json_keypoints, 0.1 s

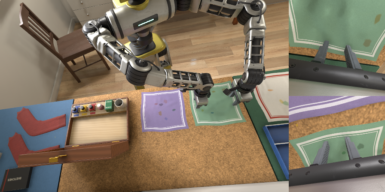R 424 118 24, -1 0 -100, -94 35 1, 40. L 492 294 24, -1 -1 -100, -94 35 1, 41. Base. Camera 685 -173 793, -49 5 -87, 38 91 -16
{"right": {"points": [424.7, 118.4, 144.1, 451.9, 107.7, 23.9, 395.3, 128.6, 24.4]}, "left": {"points": [493.1, 294.8, 143.6, 463.4, 304.7, 23.9, 520.4, 283.2, 23.5]}, "base": [0.0, 0.0, 0.000]}

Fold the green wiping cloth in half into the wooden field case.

{"right": {"points": [424.4, 117.3, 130.2, 452.2, 106.7, 10.0, 395.6, 127.8, 10.3]}, "left": {"points": [492.3, 294.6, 129.7, 463.4, 304.7, 9.7, 520.4, 283.2, 9.6]}}
